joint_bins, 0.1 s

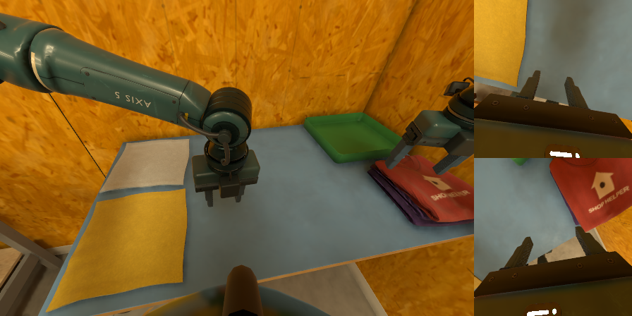R joints 100 76 -83 111 -87 99 44, 415 -378 976, 13 -2 -99, -17 -99 0, 85. L joints 118 18 -108 116 -77 76 -73, 360 34 922, 12 8 -99, 25 -97 -5, 49. Torso joints 309. Base. Camera 114 1 1246, 76 2 -65, 2 -100 0

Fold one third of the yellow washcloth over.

128 128 128 128 128 128 128 197 128 128 128 128 128 128 128 114 128 124 140 131
